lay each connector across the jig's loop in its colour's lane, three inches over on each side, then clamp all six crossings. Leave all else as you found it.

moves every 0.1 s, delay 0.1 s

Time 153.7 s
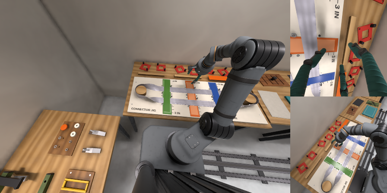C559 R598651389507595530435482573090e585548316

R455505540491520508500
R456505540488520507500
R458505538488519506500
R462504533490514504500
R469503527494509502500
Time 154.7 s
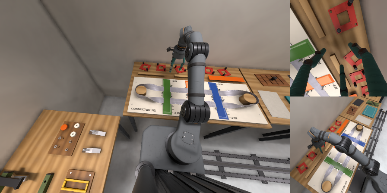C559 R565654418500600503475497597090e563573357

R500499500500500500500
hold
hold
B500499499
R500500500 B500493493
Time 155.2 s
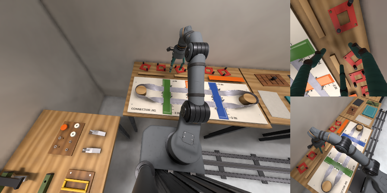C559 R565654418500600503475497597090e563573357

B500481483
B500467470
B501455459
B503446451
B505440446
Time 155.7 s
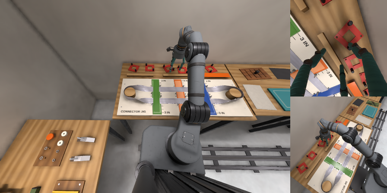C559 R566654418501600503475497597090e558573357

B507439444
B509442446
B511448451
B512456458
B510467468
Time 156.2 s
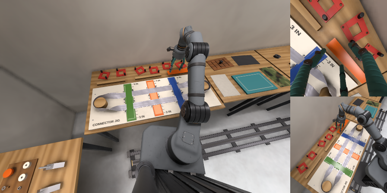C559 R565654418499600503475497597090e558573356

B506480481
B502493493
hold
hold
hold
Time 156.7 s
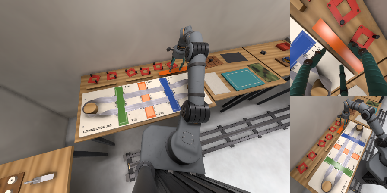C559 R565654418500600503475497597090e563573357

hold
hold
hold
R500501500
R503507501501500500500
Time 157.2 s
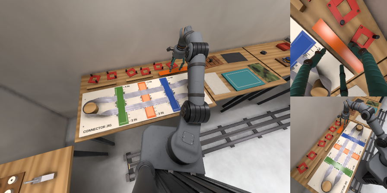C559 R565654418500600503475497597090e563573357

R505514502502500499500
R505520502502500499500
R502523501502500500500
R502521501
R501514501501500500486
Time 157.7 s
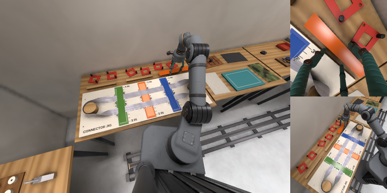C559 R567664418501600506475494597090e564574357

R500507502
hold
hold
R500499501500500500486
hold
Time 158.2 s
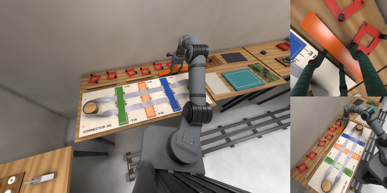C559 R567666419501600507475494597075e564576357

hold
hold
hold
hold
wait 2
R500491500
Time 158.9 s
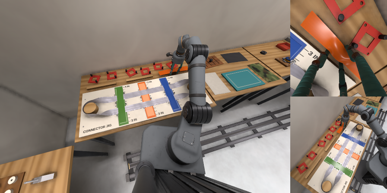C559 R567666419501600507475494597063e564576358

R500480500
R500466500
R499456498
R495451494500497500500
R489454487500492500500
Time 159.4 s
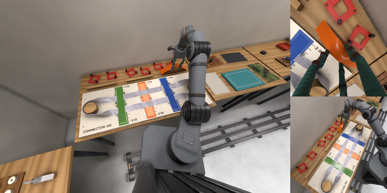C559 R567650419501600507474493596063e563571355

R480464476500484500500
R472477466499477499500
R468488461499474499500
R466496459499473500500
R466500458499473500500
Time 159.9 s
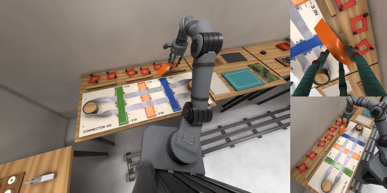C559 R554636403499600508441493581063e559555341

R467501458499474500500
R466501459499474500500
R466502459499473501500e496489474
R466502459498474501500e497492476
R467501459499474500500
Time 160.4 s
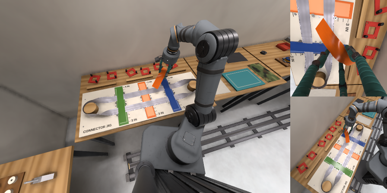C559 R536636381496600506410494542063e556545324

R466501459499474500500
R466501459499473500500
R467501459499473500500
R467501460499475501500
R470501464498480501500
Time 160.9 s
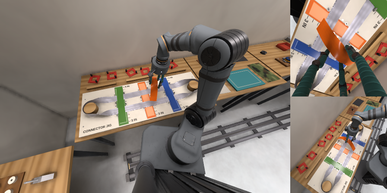C559 R517637358494600504400494493063e552541311

R474501469498486500500
R481501477499492500500
R488501486
R495501493
R498500498
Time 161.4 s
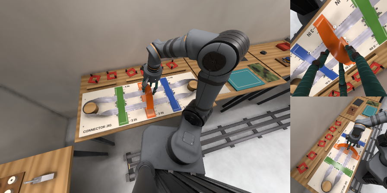C559 R507637346494600502403494475063e550539306

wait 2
R500500500
hold
R500501500
R500508500
R500516500
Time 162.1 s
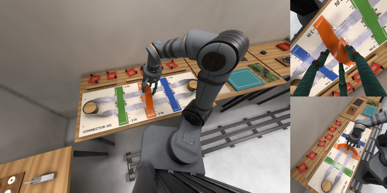C559 R506638345493600501403494475063e549539306

R500524500
R500529500
R498531499
R496530499
R496528499
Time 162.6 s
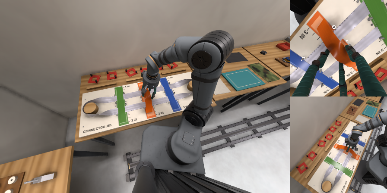C559 R506652345494600501403494475063e545541311

R496525499
R497518499
R498512499
R499506500
hold
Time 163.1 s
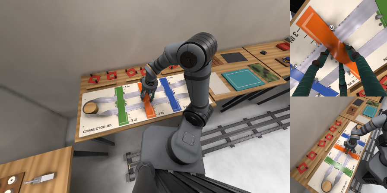C559 R504663345493600501403494476063e538545316

hold
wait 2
R500501500500500500521
hold
hold
R500500500
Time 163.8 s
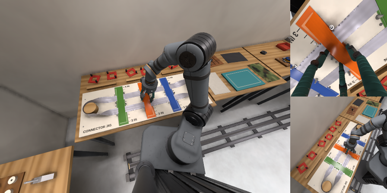C559 R504663345494600501403494476071e538545316

hold
hold
hold
hold
R500491500
R501481501
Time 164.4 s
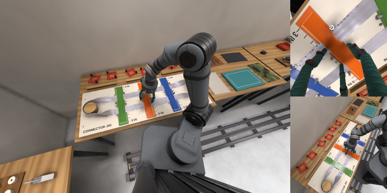C559 R504662345494600501403494476084e538545316

R504469506501504501500
R508464514501509501460
R514472527501519502460
R518485538502529503460
R521497544502533504460
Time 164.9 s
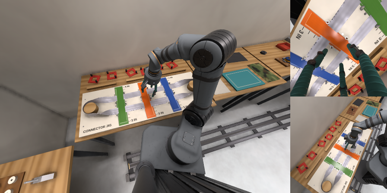C559 R509647353491599505400491496075e546541312

R520503544502534505460
R519504543502534506466
R519504542502533507500
R520505543502533508500e511510518
R520505543502533508500e511511518
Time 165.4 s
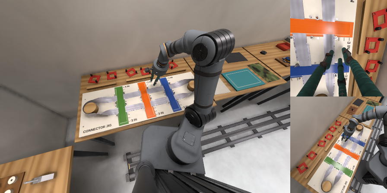C559 R519649376486598514419481555031e551544320

R520505543501533509500
R519504543501533509500
R519504543501532510500
R519505543501532511500
R519505542500532511500
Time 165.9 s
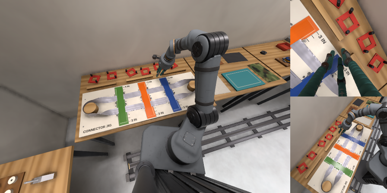C559 R530651400481595524470471591028e556550331

R518504542499532512500
R518504543499531513500
R519504542499530513500
R517504539500524511500
R514504534500517508500
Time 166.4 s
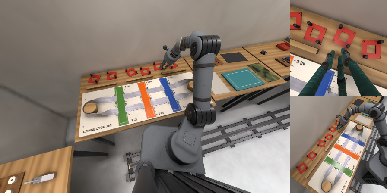C559 R541654422477591533531475592028e561559343

R510503524501509504500
R507502516501504501500
R503500508
R500500504
hold
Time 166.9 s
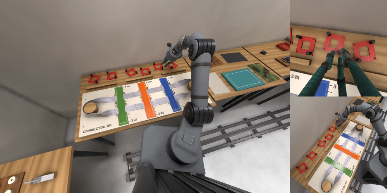C559 R545655432476590536543477587028e563566350

hold
hold
R500507501
R499514503
R497521505
R497523505
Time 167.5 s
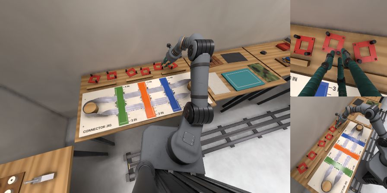C559 R545658433476590536543476587028e563567352

R498520504
R498513503
R499507502
R499504501
hold
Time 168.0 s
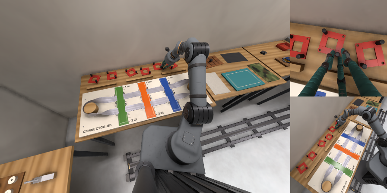C559 R544666435476590537543476587027e562572355

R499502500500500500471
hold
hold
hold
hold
